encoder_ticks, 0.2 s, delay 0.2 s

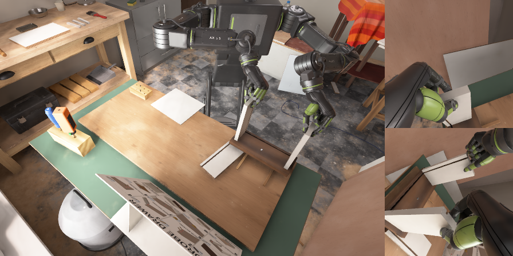R joints 97 28 -90 112 56 -72 28, 505 -23 1066, 37 -29 -88, 60 80 -1, 1, tips 16 36 123, 16 59 125, 6 44 68, -10 40 60, -21 40 54. L joints 80 28 -69 88 37 -97 113, 640 158 1067, 36 -24 -90, -56 -83 0, 2, tips 15 -35 124, 16 -58 126, 7 -45 63, -10 -43 56, -22 -42 51. Torso joints 446. Base. Camera 1116 -229 1594, -67 -1 -74, -3 100 1
3156,2362,1026,3323,2683,1224,2372,1,16,36,123,16,59,125,6,44,68,-10,40,60,-21,40,54,2961,2368,1263,3049,2464,949,3329,2,15,-35,124,16,-58,126,7,-45,63,-10,-43,56,-22,-42,51,446,0,0,2048

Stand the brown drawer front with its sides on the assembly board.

3196,2358,1062,3309,2744,1196,2343,0,21,74,102,25,21,101,7,44,64,-10,41,57,-22,41,51,3000,2358,1289,3037,2487,915,3300,0,22,-73,103,26,-15,97,7,-45,64,-11,-42,56,-21,-41,51,446,0,0,2048
